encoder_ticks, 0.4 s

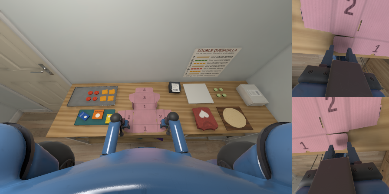R joints -6 -14 105 8 -91 5, 346 -158 49, -1 13 -99, 3 -99 -13, 40. L joints -3 -15 107 8 -91 4, 338 172 50, 0 -14 -99, 2 -99 14, 40. Torso joints 797. Base. Head 0 57. Camera 100 0 909, 54 0 -84, 0 -100 0
1980,1893,3244,2136,1012,2100,40,2016,1875,3261,2138,1013,2098,40,797,0,0,2048,2047,2697

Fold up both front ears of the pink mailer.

2013,1900,3171,2141,1070,2058,40,2044,1882,3187,2137,1074,2060,50,797,0,0,2048,2046,2698
